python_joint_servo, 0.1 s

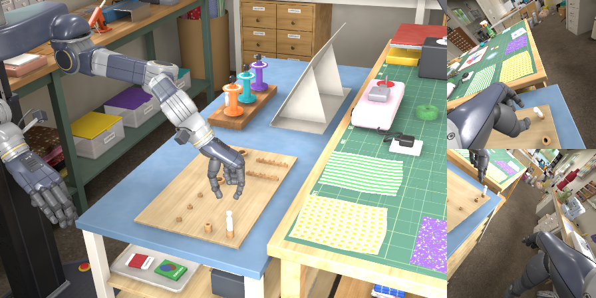R joints 43 49 -34 118 35 -115 18, 457 -259 173, 0 0 -100, 100 0 0, 96, tips 15 -12 123, 21 106 124, 4 106 125, -13 107 122, -28 104 102. L joints 3 83 -74 44 44 -72 70, 719 38 117, 6 -15 -99, -91 -40 1, 13, tips 15 -27 124, 15 -67 125, 7 -43 74, -10 -41 66, -21 -40 59. Torso joints 527. Base. Camera 1282 -827 808, -48 73 -48, 85 53 -5
right.servo_j([0.751, 0.854, -0.597, 2.065, 0.608, -2.015, 0.314])
right.gripper.move(0.096)
right.move_thumb(0.015, -0.012, 0.123)
right.move_index(0.021, 0.106, 0.124)
right.move_middle(0.004, 0.106, 0.125)
right.move_ring(-0.013, 0.107, 0.122)
right.move_little(-0.028, 0.104, 0.102)
left.servo_j([0.047, 1.450, -1.298, 0.771, 0.766, -1.260, 1.224])
left.gripper.move(0.013)
left.move_thumb(0.015, -0.027, 0.124)
left.move_index(0.015, -0.067, 0.125)
left.move_middle(0.007, -0.043, 0.074)
left.move_ring(-0.010, -0.041, 0.066)
left.move_little(-0.021, -0.040, 0.059)
torso.move(0.527)
base.move(0.000, 0.000, 0.000)

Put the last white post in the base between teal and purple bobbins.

right.servo_j([0.754, 0.846, -0.601, 2.068, 0.603, -2.010, 0.312])
left.servo_j([-0.036, 1.449, -1.301, 0.638, 0.775, -1.177, 1.177])
left.move_index(0.015, -0.066, 0.125)
left.move_middle(0.006, -0.043, 0.074)
left.move_ring(-0.010, -0.040, 0.066)
left.move_little(-0.022, -0.040, 0.058)
torso.move(0.529)
